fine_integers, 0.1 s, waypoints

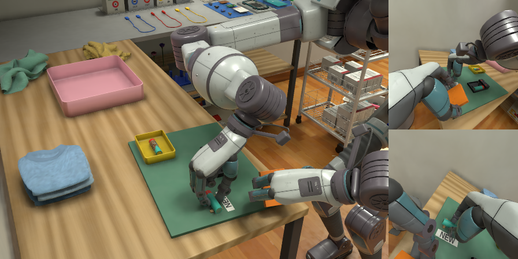R 744 88 30, 0 0 -100, 99 -13 0, 2, tips 21 42 153, 24 75 155, 9 54 89. L 631 164 74, -20 -70 -69, -96 29 -1, 51, tips 22 -20 153, 29 -91 155, 7 -92 155. Base. Camera 1112 672 667, -40 -73 -55, -87 49 -1
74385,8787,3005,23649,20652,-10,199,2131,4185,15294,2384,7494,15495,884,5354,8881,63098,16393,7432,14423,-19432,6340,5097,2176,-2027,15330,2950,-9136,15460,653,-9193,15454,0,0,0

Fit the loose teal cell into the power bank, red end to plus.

74128,8470,5168,23727,20558,-37,44,2234,5261,15001,2603,6303,15197,885,5385,8345,63094,16415,7480,14361,-19521,6320,3746,2683,-7218,13536,2972,-5914,14463,594,-7399,14920,-4,21,8
